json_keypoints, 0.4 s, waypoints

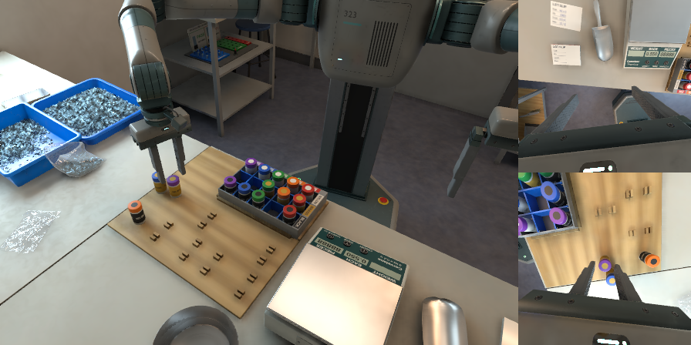R 620 -379 85, 0 0 -100, 85 -53 0, 45. L 608 309 237, 0 0 -100, 0 -100 0, 128. Base. Camera 1166 76 689, -69 -27 -67, -36 93 0
{"right": {"points": [620.2, -379.0, 204.7, 592.6, -361.5, 84.7, 648.2, -396.1, 84.7]}, "left": {"points": [608.4, 309.3, 357.3, 608.2, 235.2, 237.4, 608.1, 383.2, 237.3]}, "base": [0.0, 0.0, 0.000]}

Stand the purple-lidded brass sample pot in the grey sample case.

{"right": {"points": [620.6, -379.5, 182.9, 593.0, -362.0, 62.9, 648.6, -396.6, 62.9]}, "left": {"points": [608.7, 309.1, 357.2, 608.4, 235.0, 237.3, 608.3, 383.0, 237.2]}, "base": [-0.1, 0.1, 0.000]}
